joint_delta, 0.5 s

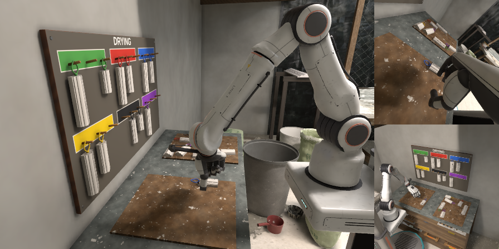R joints -11 24 121 155 -67 -23, 504 -47 863, -1 -1 -100, -10 -99 1, 32, tips 22 29 160, 22 104 162, 9 62 105, -14 58 94, -30 55 85. Torso joints 537. Base. Camera 492 752 1382, 9 -94 -32, -100 -9 -1

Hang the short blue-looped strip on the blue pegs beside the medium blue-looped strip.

R501500500500501499501t500500500i500500500m500500499r500500500l500500500 B488403501
